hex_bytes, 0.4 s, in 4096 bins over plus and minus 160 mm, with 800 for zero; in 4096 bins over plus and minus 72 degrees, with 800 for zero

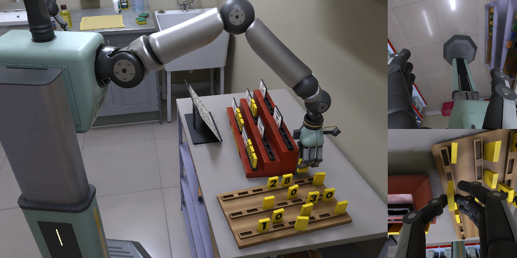R 378 755 886, 1 100 -1, 14 -1 -99, 6, tips 0 -14 144, 23 18 147, 0 9 146, -23 18 147. L -554 456 1289, 0 100 0, 100 0 -9, 126, tips 0 76 145, 23 -74 147, 0 -74 147, -23 -74 147. Base. Camera 890, 0 57 82, 100 0 0

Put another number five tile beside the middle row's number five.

76854E4738047FCA1BFFF8008008008008008008008008008008008008007FC800800800800000800800800800800800800800800800800800800800800
